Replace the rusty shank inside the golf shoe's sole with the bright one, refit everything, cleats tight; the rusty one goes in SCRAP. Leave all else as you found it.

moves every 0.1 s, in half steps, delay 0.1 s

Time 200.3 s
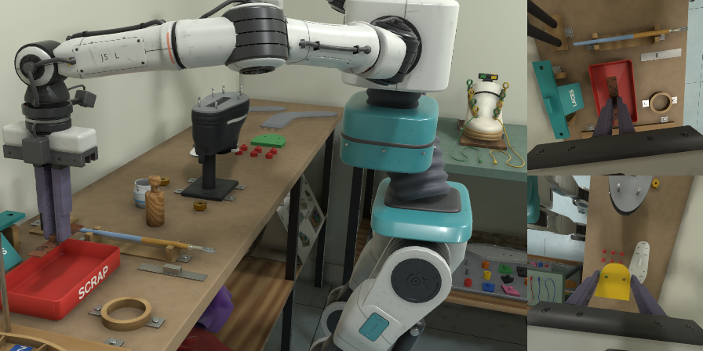C519 R494559657500600500403500526072e556512693 L423602458500600500597500476011e497521453

L500508502500500500500
hold
hold
L500526500
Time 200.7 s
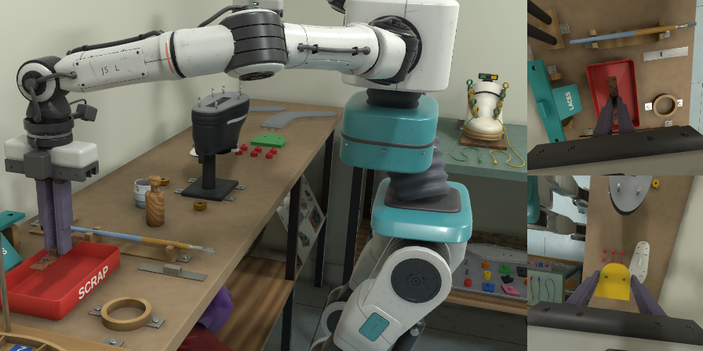C519 R494559657500600500403500526072e556512693 L423606458500600500597500476011e497523453

L498550502
L498552502
L498540500
L500530500e495504507
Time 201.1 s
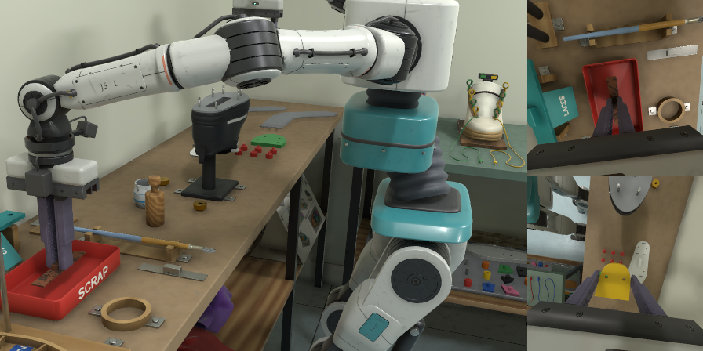C519 R494559657500600500403500526072e556512693 L423614458500600500597500476011e495526454

L500522500
L500510500
hold
L500500500
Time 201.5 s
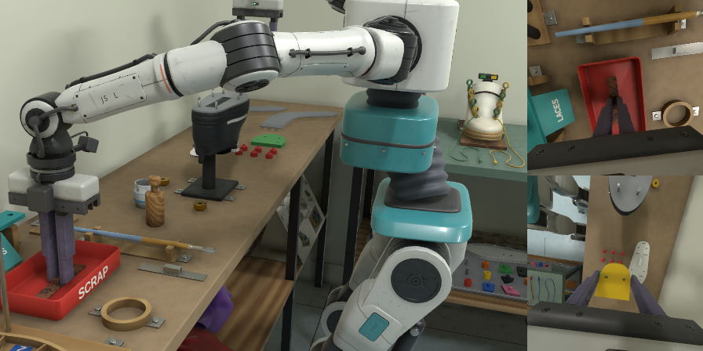C519 R494559657500600500403500526072e556512693 L423619458500600500597500476011e494527456

hold
L500500500500500500519
hold
hold
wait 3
